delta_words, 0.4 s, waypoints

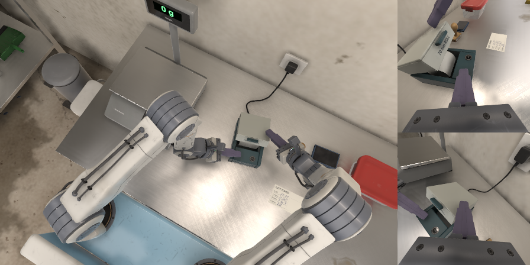R 261 907 264, -35 60 72, 90 0 45, 0. L 153 979 203, 80 60 1, 1 0 -100, 0. Camera 1055, 1 96 28, 100 -1 0

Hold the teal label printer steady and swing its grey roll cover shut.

R left 11 down 30 near 29 tipnear 1 L left 2 down 6 near 1 tipleft 1
